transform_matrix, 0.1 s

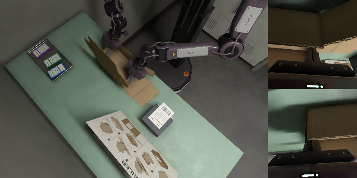R 498 -180 31, 56 -2 -83, 5 100 0, 8. L 520 43 26, 55 -1 -83, 2 100 0, 2. Base. Camera 760 314 902, -24 -24 -94, -72 70 1
right matrix: -0.829 0.045 0.557 0.498 0.038 0.999 -0.025 -0.180 -0.558 0.001 -0.830 0.031; gripper: 0.008
left matrix: -0.832 0.020 0.554 0.520 0.015 1.000 -0.013 0.043 -0.555 -0.002 -0.832 0.026; gripper: 0.002
base: 0.000 0.000 0.000

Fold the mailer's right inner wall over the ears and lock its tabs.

right matrix: -0.834 0.045 0.550 0.496 0.037 0.999 -0.026 -0.180 -0.551 -0.001 -0.835 0.010; gripper: 0.013
left matrix: -0.838 0.021 0.545 0.520 0.014 1.000 -0.017 0.043 -0.545 -0.007 -0.838 0.023; gripper: 0.000
